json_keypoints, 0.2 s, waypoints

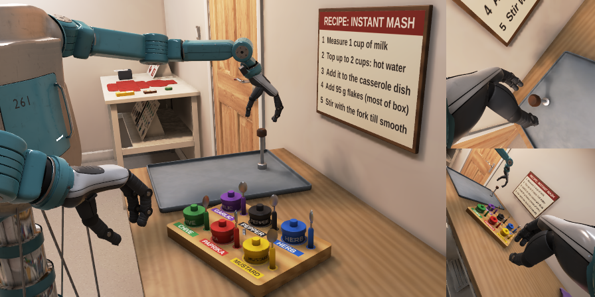R 476 -302 233, 18 30 -94, 47 81 34, 28, tips 15 26 125, 24 68 125, 6 69 125. L 545 559 192, -24 -4 -97, -91 -34 24, 76, tips 16 -1 125, 24 -92 126, 6 -93 125. Base. Camera 762 -817 530, -24 92 -31, 97 23 -5
{"right": {"points": [454.9, -337.1, 345.5, 464.7, -320.9, 224.6, 487.2, -282.2, 241.0], "thumb": [15.1, 25.5, 124.6], "index": [24.3, 67.7, 124.9], "middle": [5.9, 68.8, 125.2]}, "left": {"points": [573.4, 564.3, 308.5, 501.2, 542.9, 203.5, 588.6, 575.8, 180.7], "thumb": [15.7, -1.5, 124.9], "index": [23.8, -92.4, 125.8], "middle": [6.2, -92.8, 125.4]}, "base": [0.0, 0.0, 0.000]}

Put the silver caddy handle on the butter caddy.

{"right": {"points": [455.0, -337.1, 345.5, 464.8, -320.9, 224.6, 487.2, -282.2, 241.0], "thumb": [14.9, 25.4, 124.6]}, "left": {"points": [573.4, 563.8, 306.8, 503.9, 543.3, 201.0, 586.0, 574.2, 179.6], "thumb": [14.7, -4.5, 124.9], "index": [23.8, -89.8, 125.8], "middle": [6.2, -87.8, 125.4]}, "base": [0.2, 0.0, 0.000]}
